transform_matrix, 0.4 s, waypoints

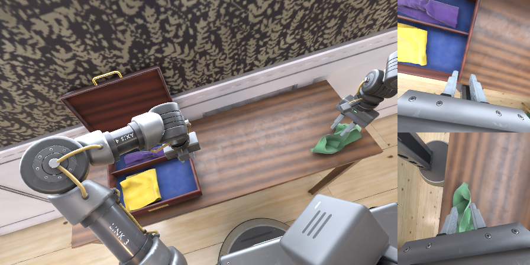R 411 -362 122, -10 28 -95, 94 35 0, 29. L 458 206 182, -1 0 -100, 1 -100 0, 27. Base. Camera 128 145 883, 51 -1 -86, -26 -95 -15
right matrix: -0.333 0.937 -0.104 0.411 0.894 0.349 0.281 -0.362 0.300 0.000 -0.954 0.122; gripper: 0.029
left matrix: 1.000 0.006 -0.005 0.458 0.006 -1.000 -0.002 0.206 -0.005 0.002 -1.000 0.182; gripper: 0.027
base: 0.000 0.000 0.000

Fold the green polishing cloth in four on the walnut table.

right matrix: -0.064 0.982 -0.179 0.407 0.843 0.149 0.516 -0.460 0.534 -0.118 -0.837 0.117; gripper: 0.025
